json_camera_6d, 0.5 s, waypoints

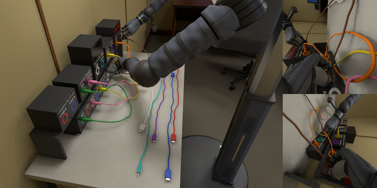R -117 -357 1281, -76 37 54, -25 60 -76, 0, tips 15 37 125, 18 56 126, 7 45 63, -10 43 56, -22 42 51. L -149 -127 1181, -73 39 57, -21 66 -72, 0, tips 14 -35 124, 17 -54 126, 6 -44 64, -9 -41 57, -21 -40 52. Base. Camera 673, 0 -79 -61
{"right": {"position": [-0.117, -0.357, 1.281], "rotation": [0.606, 0.710, 0.358, -0.247, 0.596, -0.764], "gripper": 0.000, "thumb": [0.015, 0.037, 0.125], "index": [0.018, 0.056, 0.126], "middle": [0.007, 0.045, 0.063], "ring": [-0.010, 0.043, 0.056], "little": [-0.022, 0.042, 0.051]}, "left": {"position": [-0.149, -0.127, 1.181], "rotation": [0.654, 0.641, 0.402, -0.207, 0.662, -0.720], "gripper": 0.000, "thumb": [0.014, -0.035, 0.124], "index": [0.017, -0.054, 0.126], "middle": [0.006, -0.044, 0.064], "ring": [-0.009, -0.041, 0.057], "little": [-0.021, -0.040, 0.052]}, "base": [0.000, 0.000, 0.000]}

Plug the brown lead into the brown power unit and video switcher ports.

{"right": {"position": [-0.121, -0.357, 1.283], "rotation": [0.605, 0.711, 0.358, -0.249, 0.596, -0.764], "gripper": 0.000, "thumb": [0.018, 0.059, 0.117], "index": [0.019, 0.035, 0.117], "middle": [0.006, 0.045, 0.063], "ring": [-0.010, 0.043, 0.056], "little": [-0.022, 0.042, 0.050]}, "left": {"position": [-0.159, -0.126, 1.182], "rotation": [0.630, 0.697, 0.342, -0.207, 0.575, -0.791], "gripper": 0.000, "thumb": [0.019, -0.067, 0.109], "index": [0.023, -0.023, 0.108], "middle": [0.006, -0.044, 0.063], "ring": [-0.010, -0.042, 0.056], "little": [-0.022, -0.042, 0.050]}, "base": [0.000, 0.000, 0.000]}
